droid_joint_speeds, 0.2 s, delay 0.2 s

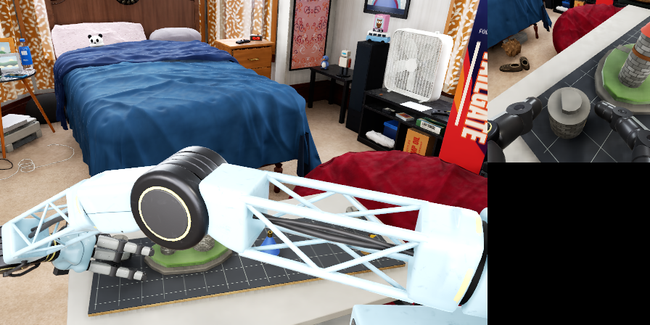R joints -67 84 3 40 119 -85 35, 595 703 53, 70 -51 -50, -58 -82 1, 68, tips 0 -47 176, 30 123 158, 0 44 178, -30 123 159. Torso joints 563. Camera -224 386 706, 89 -1 -45, 0 -100 2

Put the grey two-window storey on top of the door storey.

[0.00, 0.00, 0.00, 0.00, 0.00, 0.00, 0.00, 0.55, 0.000, 0.000, 0.000, 0.000, 0.000, 0.000, 0.000, 0.000, 0.000, 0.000, 0.000, 0.000, 0.000]
